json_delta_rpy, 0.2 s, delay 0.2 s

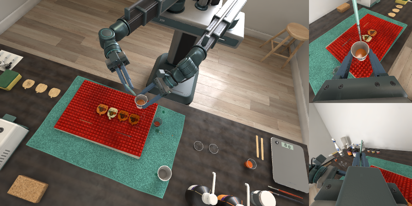R 775 -184 247, 73 68 -6, 62 -70 -35, 5. L 740 -135 112, 53 -57 -63, -73 -68 1, 47. Camera 1070 -60 738, -48 -3 -88, -29 95 13

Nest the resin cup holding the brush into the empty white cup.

{"right": {"position": {"x": 3.0, "y": 7.1, "z": -18.0}, "rotation": {"roll": -2.8, "pitch": 3.4, "yaw": -0.1}, "grip": 0.06}, "left": {"position": {"x": -0.5, "y": 0.0, "z": -0.1}, "grip": 0.54}}
